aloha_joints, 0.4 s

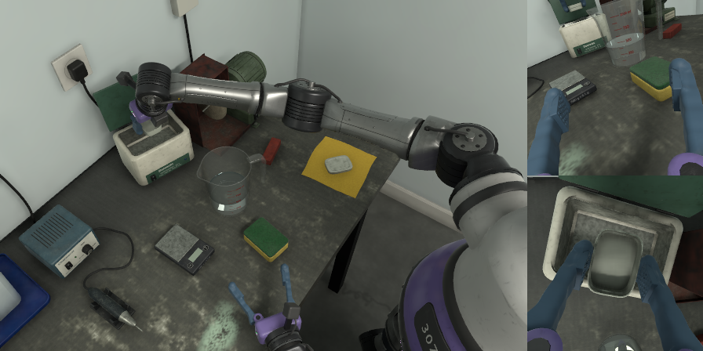R joints 78 44 -52 44 -140 88 54, 651 -611 170, 22 -40 -89, -88 -47 0, 45. L joints 60 13 -95 88 -118 -11 -2, 447 -194 86, 19 -98 -2, -98 -19 -1, 100. Torso joints 312. Camera 504 205 970, -10 -60 -79, -99 17 0
[1.049, 0.224, -1.655, 1.531, -2.053, -0.184, -0.034, 1.00, 1.359, 0.766, -0.901, 0.773, -2.449, 1.529, 0.935, 0.45, 0.312]

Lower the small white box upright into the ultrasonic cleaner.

[1.049, 0.224, -1.656, 1.531, -2.053, -0.185, -0.033, 1.00, 1.303, 0.732, -0.910, 0.647, -2.445, 1.389, 0.911, 0.42, 0.312]
